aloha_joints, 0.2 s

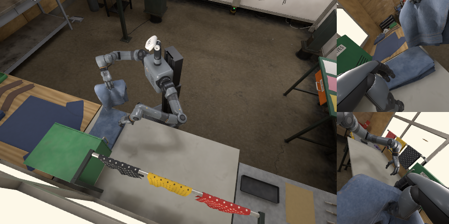R joints 50 54 -18 123 102 -79 -11, 476 -50 1144, 3 20 -98, 14 97 21, 18, tips 11 27 124, 25 60 125, 6 63 126, -14 66 121. L joints 4 73 10 130 83 -75 5, 491 297 1041, -1 -1 -100, -83 56 0, 62, tips 17 -7 123, 27 -86 124, 6 -86 124, -16 -86 121. Torso joints 643. Base. Camera 564 981 2290, -29 -43 -86, -87 50 5
[0.073, 1.277, 0.181, 2.265, 1.451, -1.307, 0.092, 0.65, 0.017, -0.007, 0.123, 0.027, -0.086, 0.124, 0.006, -0.086, 0.124, -0.016, -0.086, 0.121, 0.866, 0.948, -0.309, 2.153, 1.772, -1.376, -0.190, 0.19, 0.011, 0.027, 0.124, 0.025, 0.060, 0.125, 0.006, 0.063, 0.126, -0.014, 0.066, 0.121, 0.643, 0.000, 0.000, 0.000]

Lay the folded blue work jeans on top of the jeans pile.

[0.070, 1.277, 0.184, 2.270, 1.451, -1.307, 0.093, 0.65, 0.017, -0.008, 0.123, 0.027, -0.085, 0.124, 0.006, -0.086, 0.124, -0.016, -0.086, 0.121, 0.867, 0.950, -0.303, 2.156, 1.776, -1.377, -0.190, 0.03, 0.022, 0.073, 0.103, 0.023, 0.037, 0.114, 0.006, 0.047, 0.118, -0.014, 0.061, 0.119, 0.643, 0.000, 0.000, 0.103]
